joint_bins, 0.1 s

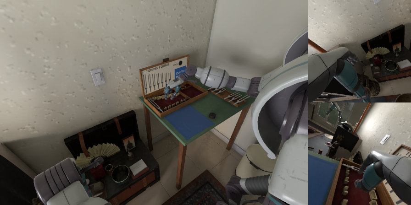R joints 40 39 -23 94 82 -59 -47, 704 -208 84, 14 27 -95, 48 82 30, 12, tips 21 35 153, 23 81 154, 9 55 92. L joints 8 48 21 114 50 -74 5, 562 543 161, 0 0 -100, -100 0 0, 119, tips 21 13 152, 30 -130 154, 6 -130 154. Torso joints 510. Base. Camera 146 517 748, 56 -56 -61, -73 -68 -5

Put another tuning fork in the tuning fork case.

116 136 134 138 124 134 139 28 128 128 128 128 128 128 128 128 128 128 128 128 128 128 128 128 255 128 128 128 128 128 128 128 128 128 128 128 128 128
